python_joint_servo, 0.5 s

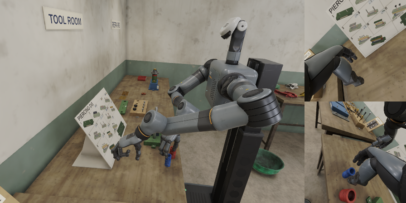R joints 54 3 -84 104 19 -77 63, 334 261 85, 1 0 -100, 67 74 1, 50, tips 17 14 124, 27 80 124, 6 80 124, -13 40 67. L joints 32 100 -61 125 39 -37 70, 519 360 110, 0 1 -100, -100 -4 0, 65, tips 17 -6 123, 27 -87 125, 6 -87 125, -13 -40 66. Torso joints 686. Base. Camera 385 976 633, 7 -92 -38, -99 -10 6
right.servo_j([0.938, 0.055, -1.463, 1.809, 0.326, -1.337, 1.095])
right.gripper.move(0.050)
right.move_thumb(0.017, 0.014, 0.124)
right.move_index(0.027, 0.080, 0.124)
right.move_middle(0.006, 0.080, 0.124)
right.move_ring(-0.013, 0.040, 0.067)
left.servo_j([0.551, 1.741, -1.071, 2.187, 0.687, -0.648, 1.218])
left.gripper.move(0.065)
left.move_thumb(0.017, -0.006, 0.123)
left.move_index(0.027, -0.087, 0.125)
left.move_middle(0.006, -0.087, 0.125)
left.move_ring(-0.013, -0.040, 0.066)
torso.move(0.686)
base.move(0.000, 0.000, 0.000)

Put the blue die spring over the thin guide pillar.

right.servo_j([0.909, 0.054, -1.496, 1.756, 0.303, -1.278, 1.099])
right.move_index(0.027, 0.080, 0.125)
left.servo_j([0.551, 1.741, -1.071, 2.188, 0.687, -0.649, 1.218])
left.move_middle(0.006, -0.088, 0.124)
